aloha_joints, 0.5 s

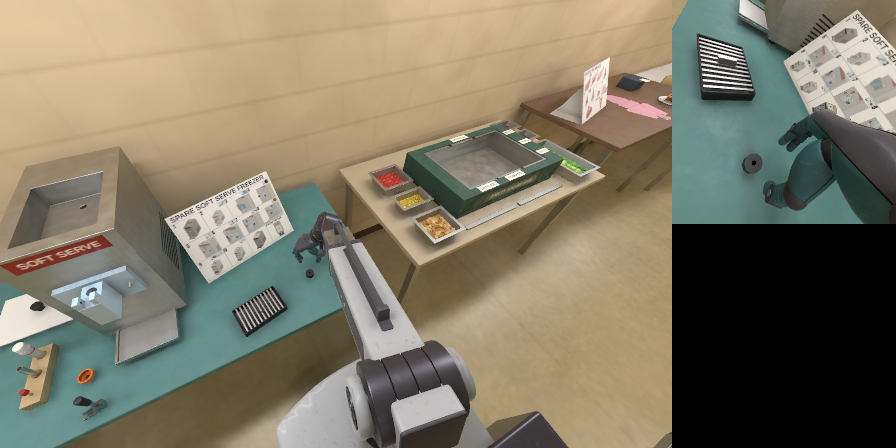R joints 11 71 71 30 -61 -77, 599 -23 92, -8 -11 -99, 59 79 -13, 54, tips 15 13 122, 24 82 123, 6 82 123, -9 31 78, -18 32 70. Torso joints 704. Base. Head -26 48. Camera 24 137 962, 60 -29 -75, -43 -90 0
[0.190, 1.240, 0.071, 0.527, -1.063, -1.339, 0.58, 0.015, 0.013, 0.122, 0.024, 0.082, 0.123, 0.006, 0.082, 0.123, -0.009, 0.031, 0.078, -0.018, 0.032, 0.070, 0.704, 0.000, 0.000, 0.000, -0.450, 0.846]

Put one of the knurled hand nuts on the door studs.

[0.177, 1.124, 0.079, 0.563, -0.958, -1.397, 0.46, 0.015, 0.019, 0.122, 0.023, 0.080, 0.123, 0.006, 0.078, 0.123, -0.008, 0.031, 0.078, -0.017, 0.032, 0.070, 0.704, 0.000, 0.000, 0.000, -0.450, 0.846]
